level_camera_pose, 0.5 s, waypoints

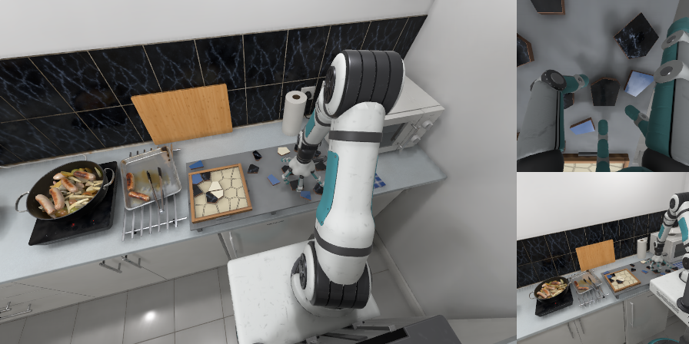R 178 793 532, -1 100 0, -65 0 -76, 78, tips 0 -47 147, 113 -37 129, 28 38 147, -28 38 147, -113 -37 129. Base. Camera 898, 0 81 59, 100 0 0
R544698383499600500435500424078t500500500i500500500m500500500r500500500l500500500 B500500500

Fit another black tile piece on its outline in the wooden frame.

R544702383500600500435500424055t500512500i501501499m492490500r507489500l501500500
